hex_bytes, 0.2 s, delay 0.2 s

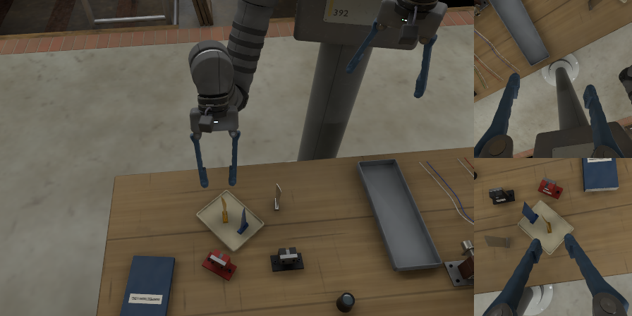R -49 683 464, 3 86 -51, -100 -1 -8, 45. L 293 489 576, 0 100 0, -85 0 52, 124. Camera 770, -1 79 61, 100 1 0

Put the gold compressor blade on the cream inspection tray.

84B82772E80F86E800A28800801800800800800000
